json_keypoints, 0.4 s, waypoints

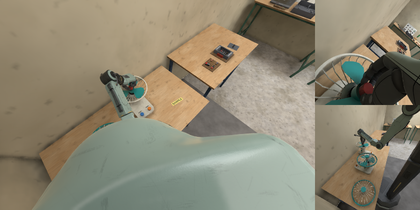R 675 -53 227, 0 0 -100, 47 -88 0, 20, tips 16 36 148, 32 72 149, 8 78 150, -14 52 67. Base. Camera 89 -26 975, 42 -19 -89, -40 -92 0
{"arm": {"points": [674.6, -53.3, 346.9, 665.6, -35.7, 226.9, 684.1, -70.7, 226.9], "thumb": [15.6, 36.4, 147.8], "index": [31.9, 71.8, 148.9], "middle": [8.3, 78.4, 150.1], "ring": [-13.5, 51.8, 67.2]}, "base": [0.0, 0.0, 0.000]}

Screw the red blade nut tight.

{"arm": {"points": [674.8, -53.5, 348.3, 664.8, -33.5, 228.4, 684.7, -72.2, 228.2], "thumb": [15.3, 33.6, 148.1], "index": [32.1, 73.8, 149.0], "middle": [8.7, 79.5, 149.8], "ring": [-14.3, 52.1, 67.8]}}
